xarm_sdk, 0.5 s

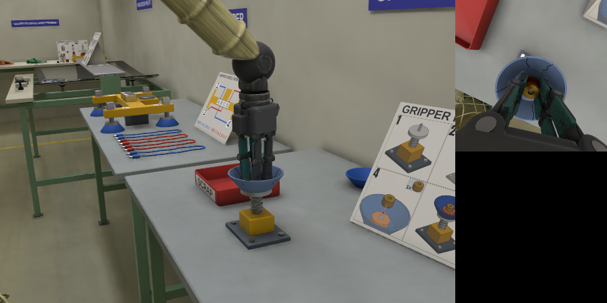R 782 -108 145, 1 0 -100, 46 -89 0, 24. Camera 585 -1044 458, 14 95 -27, 99 -15 -3
arm.set_servo_cartesian([782.2, -108.3, 145.1, -180.0, -0.5, 27.1])
arm.set_gripper_position(186)

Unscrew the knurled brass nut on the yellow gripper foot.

arm.set_servo_cartesian([781.7, -110.5, 144.8, -180.1, -0.4, 90.9])
arm.set_gripper_position(0)
